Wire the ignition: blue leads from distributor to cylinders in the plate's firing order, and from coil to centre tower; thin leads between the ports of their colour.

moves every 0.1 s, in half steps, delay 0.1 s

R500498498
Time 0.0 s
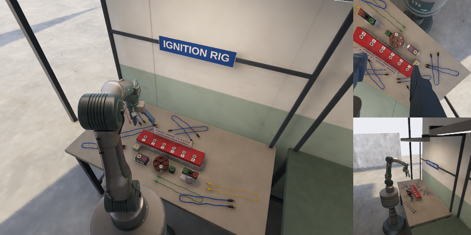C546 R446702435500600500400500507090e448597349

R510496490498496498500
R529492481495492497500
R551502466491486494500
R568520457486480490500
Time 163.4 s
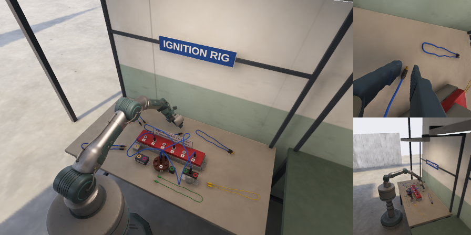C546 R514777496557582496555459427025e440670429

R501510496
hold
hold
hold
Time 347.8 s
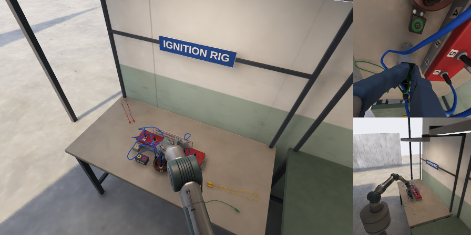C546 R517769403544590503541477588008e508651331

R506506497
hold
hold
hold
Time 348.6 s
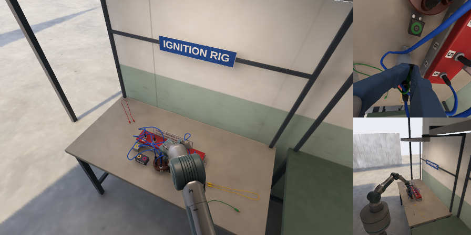C546 R516769404534594509542477588008e511647330

R498504500517492536500
R498506500516492532500
R502514498510494521500
R512518500
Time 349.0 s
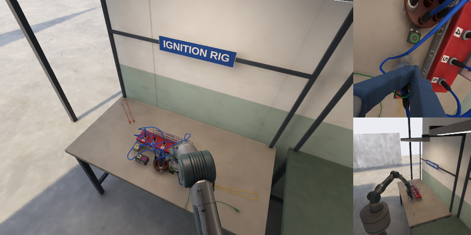C546 R514770404513597521542476588000e517637328

R514522498
R513522496
R502498500500500500500
hold
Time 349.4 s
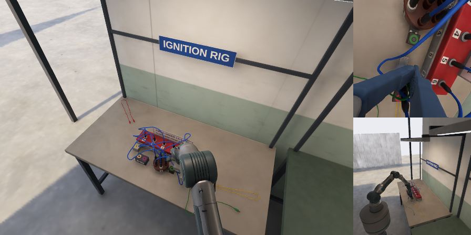C546 R514770404510597522541476588000e519638328

hold
hold
hold
R505496493500500500522
R505494495
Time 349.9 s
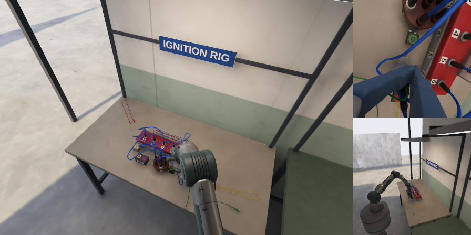C546 R514770405511597522541476588000e519637328

R506492499
R505490503
R503490504
R502494500
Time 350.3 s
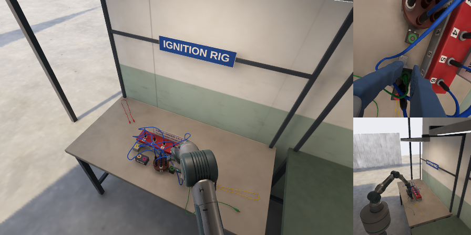C546 R514769405511597522541476588022e519637328

hold
hold
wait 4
R507494493491500506500
R514492487484500511500
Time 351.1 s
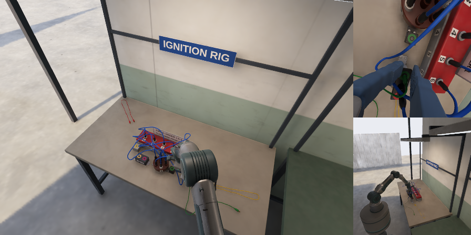C546 R514769406511597522541476588022e519637327

R520490484480502514500
R518492485480502512500
R508494486487500508500
R502498489
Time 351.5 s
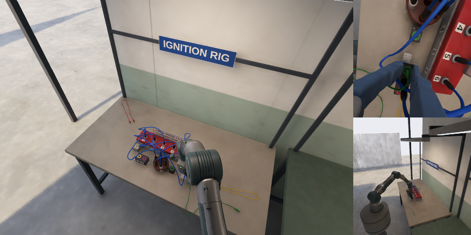C546 R517768403505600509543490590022e523638329

hold
hold
hold
R501496496500500502478
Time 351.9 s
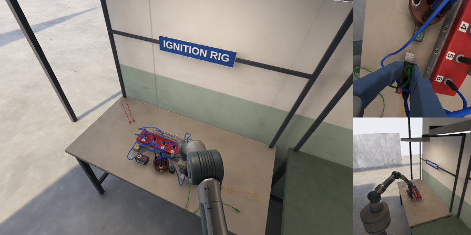C546 R517768402503600507543492590022e524638329

hold
hold
hold
hold
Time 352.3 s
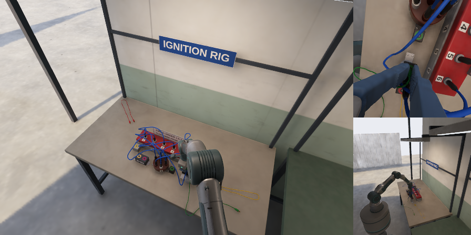C546 R517768402503600507543492590008e524638329

hold
R499496496
hold
hold
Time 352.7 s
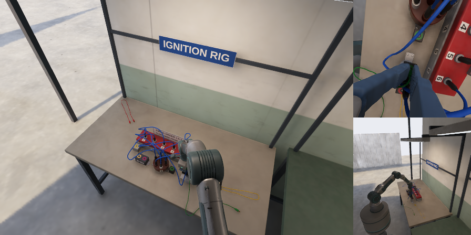C546 R517768402503600507543492590007e524638329

R501498496
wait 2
R501504496
R499510496
R499516496
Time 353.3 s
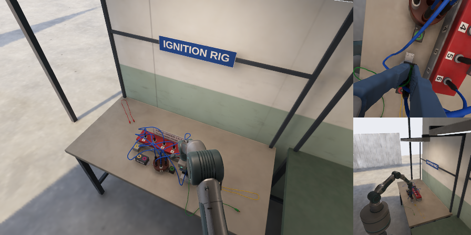C546 R517768402503600507543492590007e524638329

R499522496
R501528496
R501530496498500500500
R501530496495500497500
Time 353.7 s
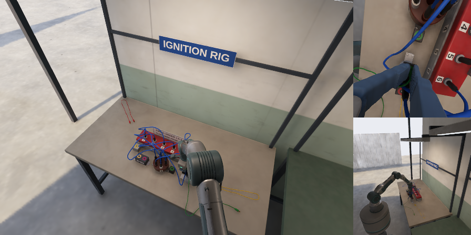C546 R517769402503600508543492590007e524639329

R499530496495500495500
R499530496501500496500
R499530496508500501500
R501530496508500509500
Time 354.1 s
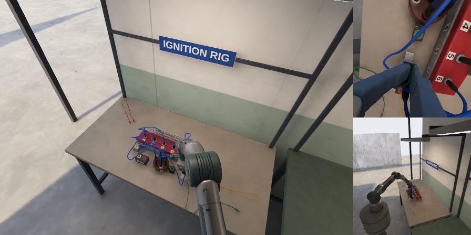C546 R517769402507599508543490590007e522640330

R501530496502500514500
R503530495496500513500
R501530496489500508500
R501530496488500502500
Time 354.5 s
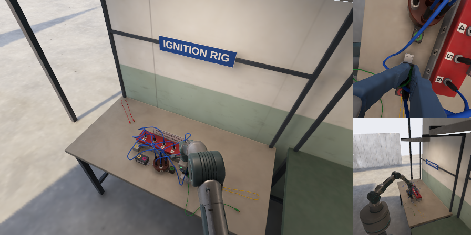C546 R517769402500600509543492590007e524639329

R501530496489500496500
R501530496499500494500
R501530496506500497500
hold
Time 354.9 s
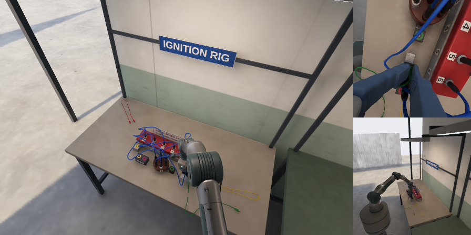C546 R517769402503600505543494590007e524641330

hold
hold
hold
hold
R501514496507500503500
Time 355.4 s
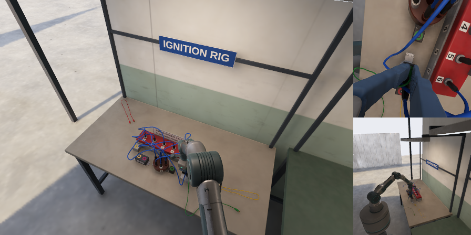C546 R517769402503600507543493590007e524640330

R501502496511500506500
R501504496
R501510494
R501516496
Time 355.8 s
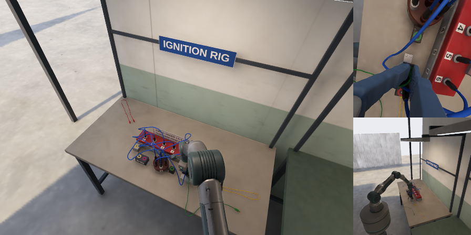C546 R517769402501599512543489590007e524637328

R501522496
R501528496
R501534496500500502500
R501536496505500505500
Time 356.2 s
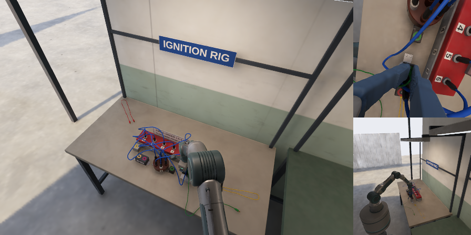C546 R517769402501599512543489589007e524637329

R501536496507500507500
R503536495501500508500
R501536496491500508500
R501536496484500503500
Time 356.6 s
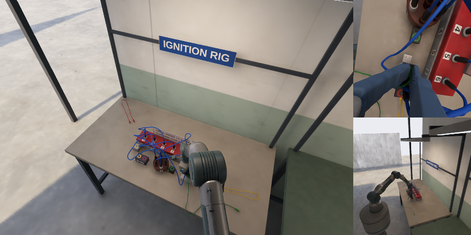C546 R517769402498599515543488589007e525637328

R501536496485500497500
R501536496494500489500
R501536496504500487500
R501536496509500492500
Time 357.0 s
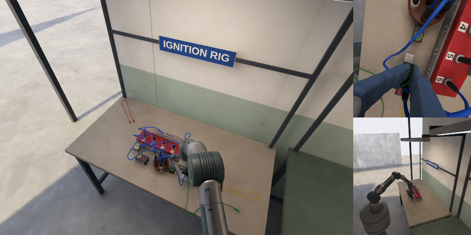C546 R517769402503600508543491590007e524640330

R501536496510498500500
R501536496505498507500
R501536496497500509500
R501536496493500507500
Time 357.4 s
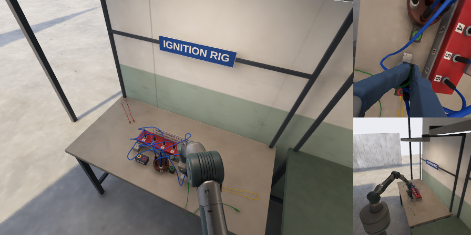C546 R517769402503599514543486589007e523637328

hold
hold
hold
hold
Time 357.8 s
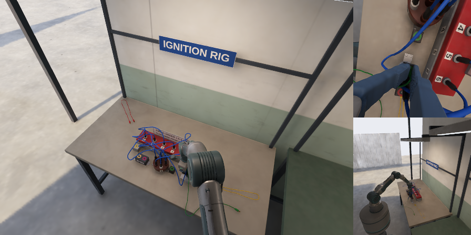C546 R517769402502599512543489590007e524638329

hold
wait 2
R501526496
R501516496
R499508496
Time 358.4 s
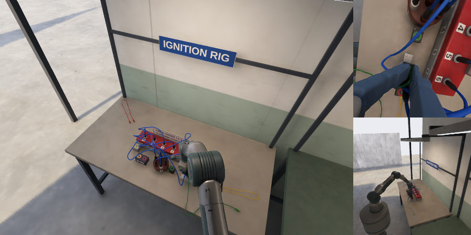C546 R517769402501599512543489590007e524638329

R499498496
hold
hold
R500496498
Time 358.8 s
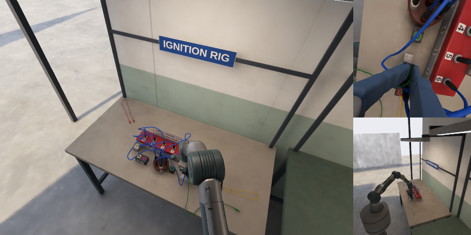C546 R517769402501599511543489590007e524637328

R500494498
hold
hold
R502494498
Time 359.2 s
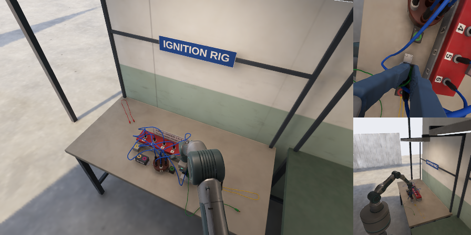C546 R517769402501599512543489590007e524636328

hold
hold
hold
R499496496500500502514
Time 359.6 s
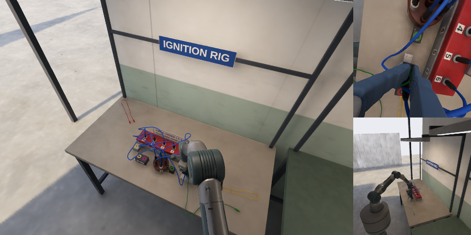C546 R517768402501599512543489590006e524636328

hold
R499498496
hold
hold
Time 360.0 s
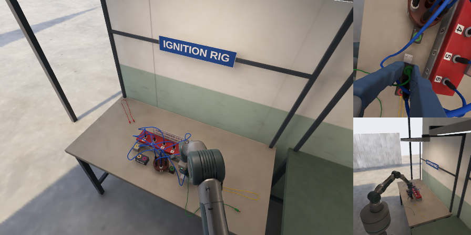C546 R517768402501599512543489590020e524636328

R504500501
R505500503
R505500503
R502500500
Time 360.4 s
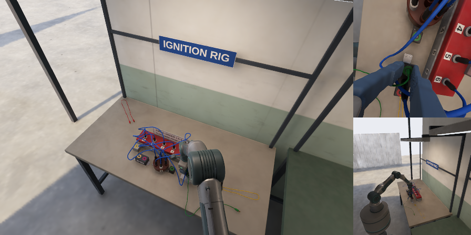C546 R517769403501599512543489590020e524637328

R502500498
hold
hold
R501498496
R501500496500500500480
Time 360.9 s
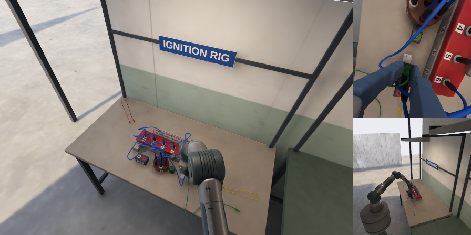C546 R517769403501599512543489590020e525637329

R501500496
R499500496
hold
hold
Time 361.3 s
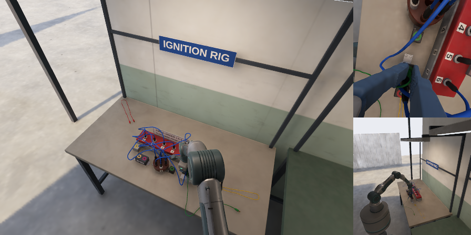C546 R517770403501599512543489590009e524637329

hold
hold
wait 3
R500504498
R500512498
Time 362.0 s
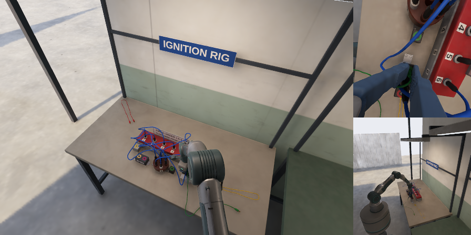C546 R517770403501599512543489590009e524637329

R500520498
R500526498
hold
hold
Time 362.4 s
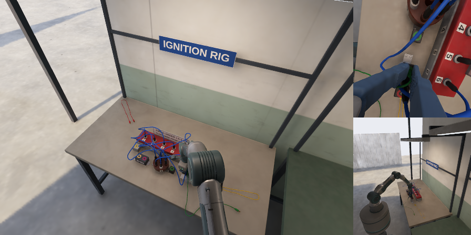C546 R517770403501599512543488590009e524638329

R502518498
R502510498
R502502498
R502494498
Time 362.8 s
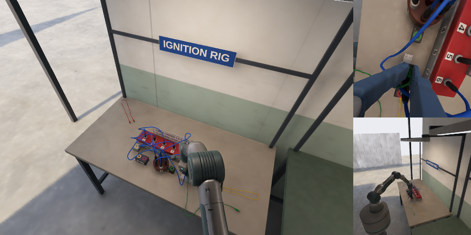C546 R517770403501599512543489590009e524638329

R502492498
hold
hold
R502494498
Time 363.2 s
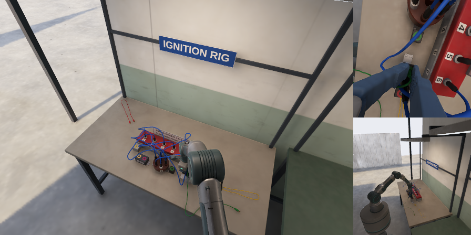C546 R517770403501599512543489590009e524637329

R502496498500500502510
R502498498500500502508
hold
R502498498
R502496498
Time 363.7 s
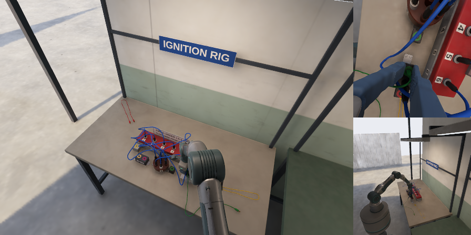C546 R517770403500599512543489590017e525637329

R502490500
R500480502
R498466502
R496456499
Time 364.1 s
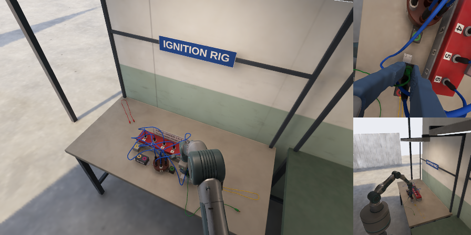C546 R517768403500599512543489590017e525636328

R495442495
R495426493
R492410489
R492398487
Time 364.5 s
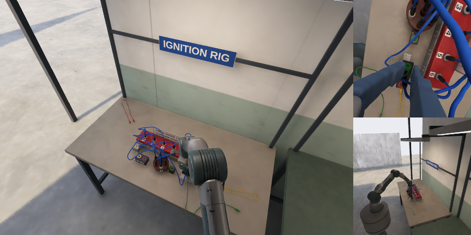C546 R516757403501599512543489590017e524629324

R491392485498500500500
R492394479
R496400464
R499408451498498498500
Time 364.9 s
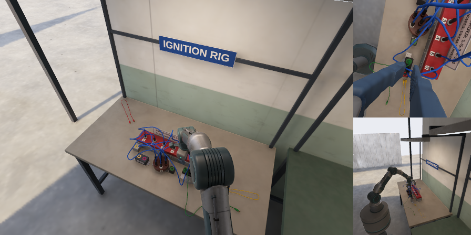C546 R514736400500599512543489590017e524616315

R503424449495488495500
R504444457490476492500
R505458462486468490500
R506460466486466488500
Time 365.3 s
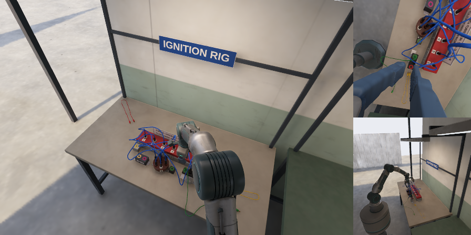C546 R514720391503600509535490593017e525605305

R506460464486466490500
R508462464486468490500
R514472465486470490500
R517480471488474492500
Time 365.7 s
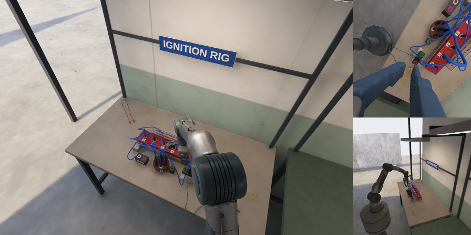C546 R515713384509600501511498599017e524602301

R513490481493484495500
hold
hold
hold
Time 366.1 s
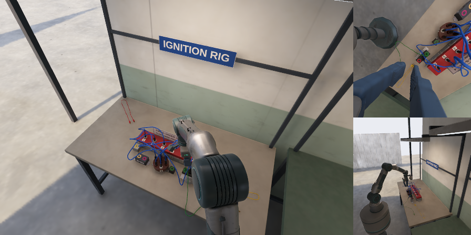C546 R517710380513599497499503600017e524601300

hold
hold
hold
hold
R514500487496490499500
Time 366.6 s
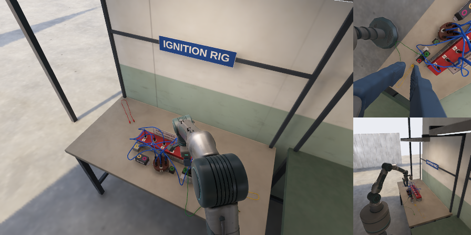C546 R517710380513599497499503600017e524601300

R527504479489480496500
R536508475487470494500
R539514477484466493500
R542518476482466493500
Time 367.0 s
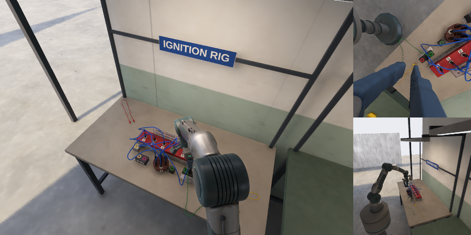C546 R521712377516598493487509599017e525601300

R544520476481466493500
R545520478482466493500
R543518478482466493500
R543518478481466493500
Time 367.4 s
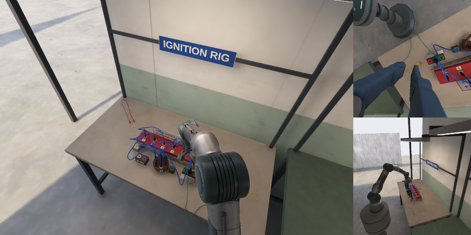C546 R530716373523596485464523590017e526603303

R543520478479466496500
R542520476479466496500
R544520476479468496503
R544520476479468496500
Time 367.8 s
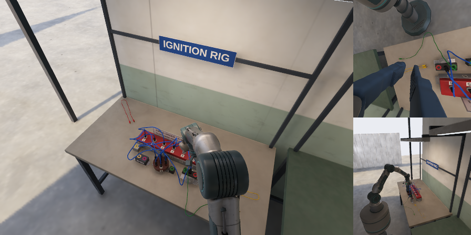C546 R538721369531592478444537574017e527606306

R543520478479468496500
R542520476479468496500
R544520476477468498500
R544518476475468498500
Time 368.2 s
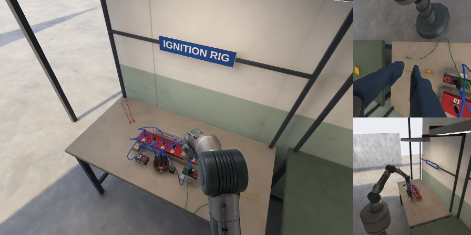C546 R547725365540588472430548553020e529609309

R543518478475468498500
R541520478475470498500
R541520478475470498500
R542520476475470498500
